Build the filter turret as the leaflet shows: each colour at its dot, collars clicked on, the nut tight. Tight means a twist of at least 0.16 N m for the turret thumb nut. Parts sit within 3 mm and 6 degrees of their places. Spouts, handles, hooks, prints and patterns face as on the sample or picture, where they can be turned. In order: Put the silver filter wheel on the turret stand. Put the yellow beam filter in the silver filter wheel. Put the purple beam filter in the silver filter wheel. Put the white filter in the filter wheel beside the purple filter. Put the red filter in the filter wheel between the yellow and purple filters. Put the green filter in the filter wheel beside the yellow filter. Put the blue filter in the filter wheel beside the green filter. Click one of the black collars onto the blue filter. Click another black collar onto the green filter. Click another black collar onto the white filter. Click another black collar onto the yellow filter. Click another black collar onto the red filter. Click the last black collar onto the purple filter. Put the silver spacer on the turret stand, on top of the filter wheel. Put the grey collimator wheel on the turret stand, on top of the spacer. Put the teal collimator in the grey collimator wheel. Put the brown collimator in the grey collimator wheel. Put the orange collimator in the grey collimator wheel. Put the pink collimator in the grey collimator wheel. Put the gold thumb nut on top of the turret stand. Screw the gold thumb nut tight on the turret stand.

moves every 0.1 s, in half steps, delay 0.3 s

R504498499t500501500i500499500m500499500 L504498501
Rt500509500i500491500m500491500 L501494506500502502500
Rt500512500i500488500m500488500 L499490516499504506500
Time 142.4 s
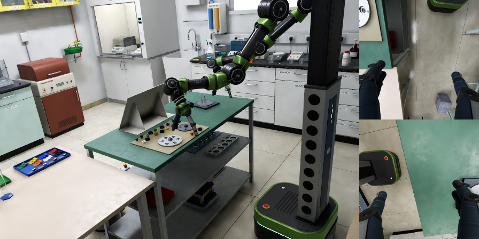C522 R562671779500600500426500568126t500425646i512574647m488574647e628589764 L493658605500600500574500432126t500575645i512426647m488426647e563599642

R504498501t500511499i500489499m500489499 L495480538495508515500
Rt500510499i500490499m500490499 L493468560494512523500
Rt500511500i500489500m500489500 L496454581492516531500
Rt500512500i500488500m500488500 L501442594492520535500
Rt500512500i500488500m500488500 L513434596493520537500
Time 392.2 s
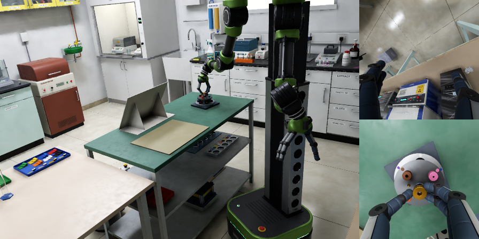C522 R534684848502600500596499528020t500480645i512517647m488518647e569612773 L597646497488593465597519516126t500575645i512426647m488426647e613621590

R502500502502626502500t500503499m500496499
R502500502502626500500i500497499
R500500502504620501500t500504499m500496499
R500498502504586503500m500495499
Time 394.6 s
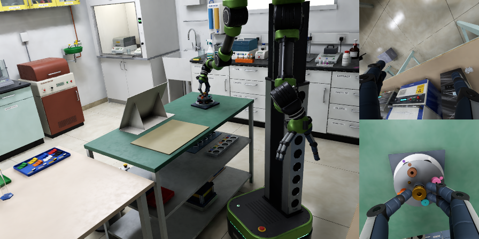C522 R534685848501600501566499575028t500477645i512522647m488522647e567607779 L597646497488593465597519516126t500575645i512426647m488426647e613621590

R501496496496476499500t500506499i500495499m500495499
R500498498498556500500t500501500i500498500m500498500
R500498500500610500500t500505499i500496499m500496499
R500498500502630500500t500514494i500489496m500489496
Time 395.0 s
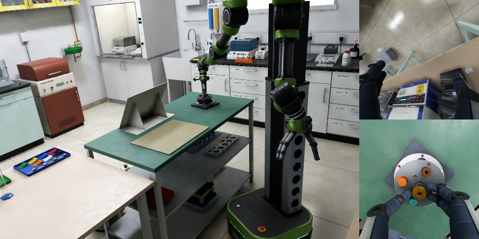C522 R534685848500600500503500600027t500478645i512522647m488522647e560595790 L597646497488593465597519516126t500575645i512426647m488426647e613621590

R502498500500638502500t500523490i500483494m500483494
R500496500502638502500t500520491i500487495
R500496500500640502500t500519492
R500496500502640502500t500518493i500488496m500486495
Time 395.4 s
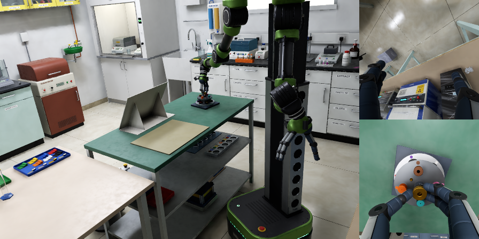C522 R534685848501600500557499582018t500481644i512516645m488518645e564601785 L597646497488593465597519516126t500575645i512426647m488426647e613621590

R500496500502640502500t500517493i500489496m500487495
R502496500502640502500t500515494
R502496500502638502500i500490497m500488496
R502496500502636502500t500514495
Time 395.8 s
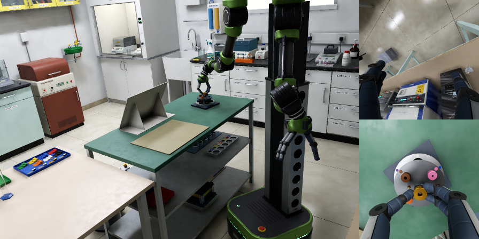C522 R534685849502600500599498516017t500482644i512516645m488518646e569613771 L597646497488593465597519516126t500575645i512426647m488426647e613621590

R502496500502634502500m500489496
R502496500504612503500t500509497i500493498m500492498
R500496500504540503500t500503499i500498499m500498499
R498498500502462500500t500499500i500501500m500501500
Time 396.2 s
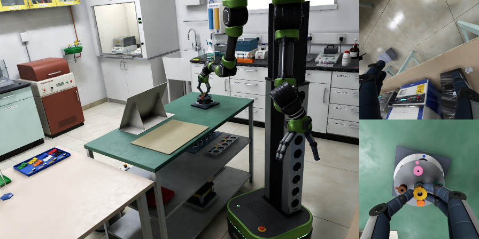C522 R534685849501600499581498441018t500482644i512516646m488518646e571620758 L597646497488593465597519516126t500575645i512426647m488426647e613621590

R498498500500402500500t500498500i500502500m500502500
R500498498500374500500
R500498500500364502500
R500500500500362502500t500500499i500500499
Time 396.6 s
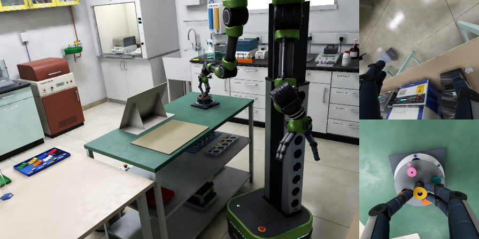C522 R534685849500600500564500423020t500481644i512518646m488519646e571621754 L597646497488593465597519516126t500575645i512426647m488426647e613621590

R500498500500360502500
R500498498500360502500
R502496498500360502500
R502496498498362502500t500499501i500502501m500501500
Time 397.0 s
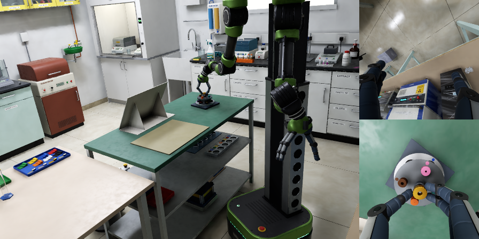C522 R534685848502600500600498496024t500479644i512520646m488520646e571617763 L597646497488593465597519516126t500575645i512426647m488426647e613621590

R502496498498362502500
R502496498498362502500t500499501m500501500
R503496496498360502500
R503496496496370499500t500501501i500498501m500498501
